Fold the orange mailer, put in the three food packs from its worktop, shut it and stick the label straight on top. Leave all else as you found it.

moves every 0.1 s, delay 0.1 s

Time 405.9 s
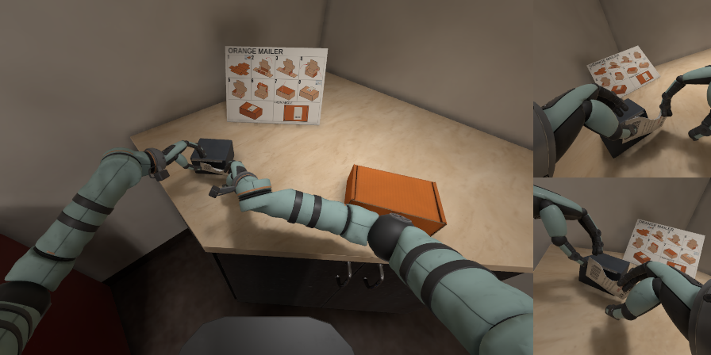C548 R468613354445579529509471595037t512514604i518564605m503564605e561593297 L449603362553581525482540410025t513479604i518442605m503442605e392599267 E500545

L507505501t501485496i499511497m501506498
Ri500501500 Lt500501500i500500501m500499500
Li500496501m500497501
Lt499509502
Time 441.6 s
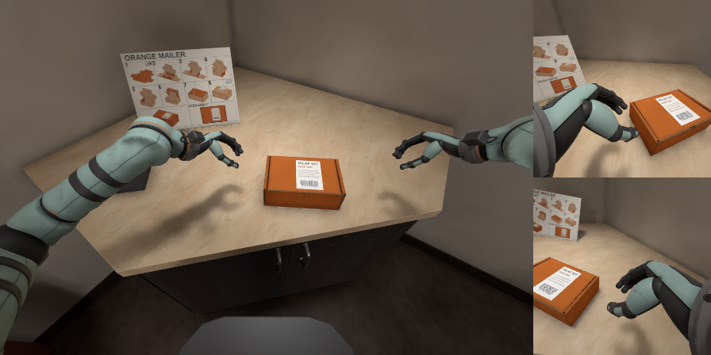C548 R580584344443582504508500600028t512519604i518559605m504560605e632548250 L479587349569572495492500400036t512485605i517436605m503437605e391581285 E500545

hold
hold
hold
hold
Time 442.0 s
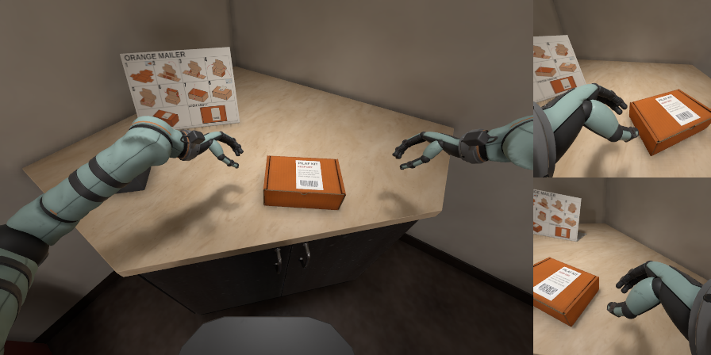C548 R580583344443582505508500600028t512519604i518559605m504560605e632548250 L479587349569572495492500400036t512485605i517436605m503437605e391581285 E500545

hold
hold
hold
hold
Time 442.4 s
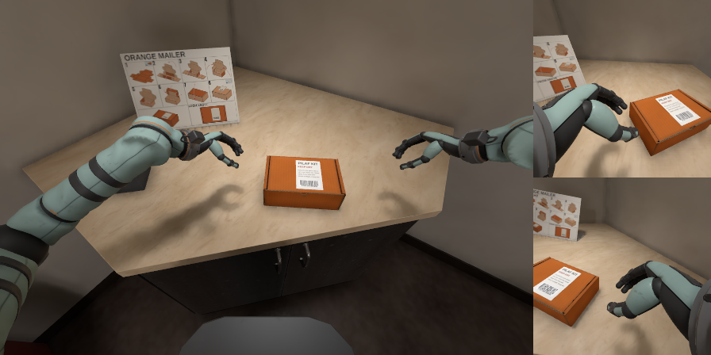C548 R580583344443582505508500600028t512519604i518559605m504560605e632548250 L479587349569572495492500400036t512485605i517436605m503437605e391581285 E500545

hold
hold
hold
hold
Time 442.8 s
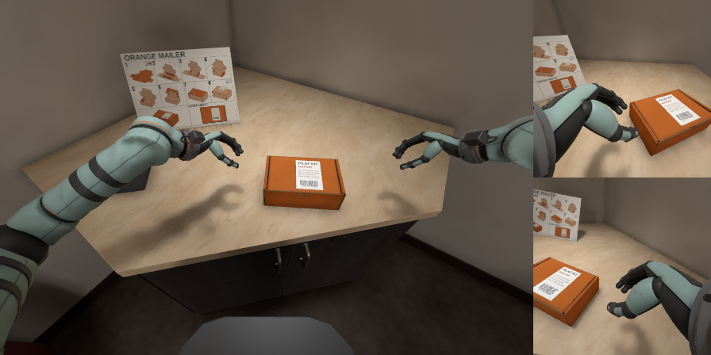C548 R580583344443582505508500600028t512519604i518559605m504560605e632548250 L479587349569572495492500400036t512485605i517436605m503437605e391581285 E500545

done
